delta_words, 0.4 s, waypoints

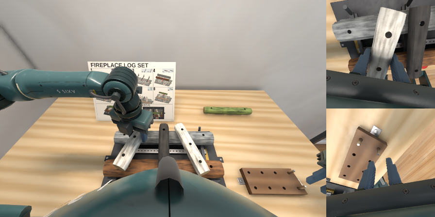R 478 432 92, -13 98 -12, 69 0 -73, 24. L -86 361 220, 2 100 0, 93 -1 -36, 41. Base. Head 2 46. Camera 526, 0 72 70, 100 0 0

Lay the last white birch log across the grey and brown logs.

R right 0 L down 20 tipnear 1 tipleft 1 close 10 B500500500
